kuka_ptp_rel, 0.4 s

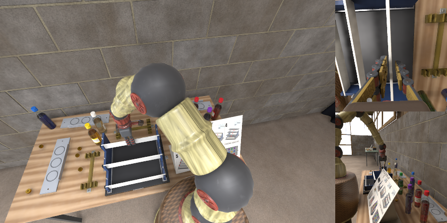R joints -14 8 39 97 0 37 -57, 522 125 926, 0 0 -100, 95 -31 0, 18. Torso joints 235. Base. Camera 44 155 1722, 55 -32 -77, -50 -87 0

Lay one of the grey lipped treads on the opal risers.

PTP_REL {A1 -0.08, A2 -0.16, A3 -0.04, A4 0.10, A5 0.00, A6 0.08, A7 0.08}
GRIP(22.0)
